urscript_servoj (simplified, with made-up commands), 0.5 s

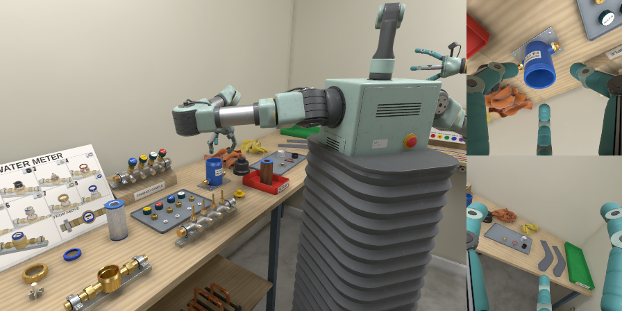R joints -3 62 75 119 -86 96 -127, 304 -420 543, 76 65 -7, 65 -76 -1, 142, tips 0 -82 147, 71 41 147, -71 41 147. L joints 64 74 -60 123 -147 112 134, 440 409 209, 28 13 -95, -57 82 -6, 73, tips 0 45 146, 39 -23 147, -39 -22 147. Torso joints 473. Base. Camera -705 642 575, 92 -24 -33, -25 -97 0
right: servoj([-0.0515, 1.0862, 1.3074, 2.0814, -1.4933, 1.6772, -2.2220])
right: rq_move(0)
right: set_thumb([0.000, -0.082, 0.147])
right: set_index([0.071, 0.041, 0.147])
right: set_middle([-0.071, 0.041, 0.147])
left: servoj([1.1223, 1.2895, -1.0502, 2.1468, -2.5661, 1.9567, 2.3451])
left: rq_move(124)
left: set_thumb([0.000, 0.045, 0.146])
left: set_index([0.039, -0.023, 0.147])
left: set_middle([-0.039, -0.022, 0.147])
set_torso([0.473])
set_base([0.000, 0.000, 0.0000])

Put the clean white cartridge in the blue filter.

right: servoj([-0.0515, 1.0869, 1.3053, 2.0812, -1.4938, 1.6754, -2.2218])
left: servoj([0.9597, 1.5941, -1.0027, 2.0432, -2.4393, 1.6685, 2.5983])
left: set_thumb([0.000, 0.045, 0.147])
left: set_index([0.039, -0.022, 0.147])
set_base([0.000, 0.000, -0.0003])
